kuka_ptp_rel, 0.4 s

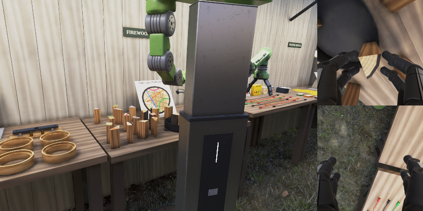R joints 62 -15 79 49 119 149 21, 276 -569 252, 0 0 -100, 81 58 0, 126, tips 18 -74 147, 18 74 147, -18 74 147, -18 -74 147. L joints -42 4 44 48 140 118 -17, 430 -113 110, 0 0 -100, 94 -33 0, 45, tips 19 30 147, 18 -31 146, -18 -30 146, -18 30 147. Torso joints 798. Base. Camera -864 443 484, 94 -25 -25, -25 -97 2

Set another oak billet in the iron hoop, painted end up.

L: PTP_REL {A1 -0.04, A2 -0.80, A3 2.43, A4 0.40, A5 -1.73, A6 3.06, A7 -1.69}
L: GRIP(44.8)
